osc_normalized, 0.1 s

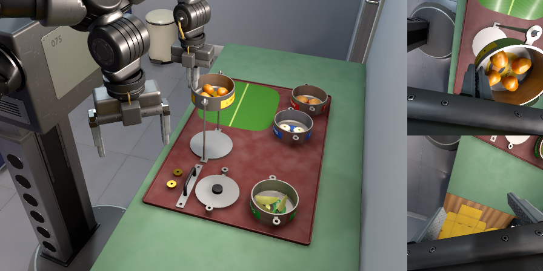R 440 -241 361, 0 0 -100, 76 65 0, 110. L 368 180 228, 0 0 -100, 100 9 0, 3. Base. Camera 789 -718 867, -30 70 -64, 92 40 1

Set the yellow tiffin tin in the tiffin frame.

[0.000, 0.000, 0.000, 0.000, 0.000, 0.000, -1.00, 0.000, -0.001, -0.092, 0.000, 0.000, 0.000, 1.00, 0.000, 0.000, 0.000]
